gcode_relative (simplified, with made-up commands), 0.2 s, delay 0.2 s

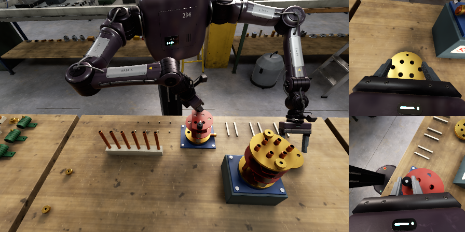R 351 27 173, -11 49 -86, 98 21 -1, 25. L 636 363 66, 66 -26 -71, -36 -93 0, 82. Base. Camera 855 -225 736, -65 16 -75, 29 96 -4

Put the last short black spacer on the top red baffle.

T1 G91 G1 X0.0 Y0.0 Z0.0 A0.0 B0.0 C0.0 S37.9
